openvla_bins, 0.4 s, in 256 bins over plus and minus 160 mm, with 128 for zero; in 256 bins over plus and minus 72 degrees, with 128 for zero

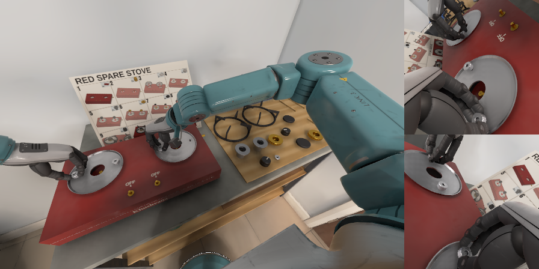R -142 42 461, -11 71 69, -91 -35 22, 10, tips 13 35 124, 24 60 125, 6 60 124. L -373 113 392, -7 71 70, -76 42 -50, 11, tips 17 -33 124, 23 -58 125, 6 -58 125. Base. Head -23 46. Camera 1275, 0 -70 -72

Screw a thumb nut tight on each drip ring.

127 128 128 121 185 183 0 129 128 128 128 127 127 128 128 128 128 128 128 121 185 183 0 127 128 128 128 128 128 128 128 128 128 128 128 128 128
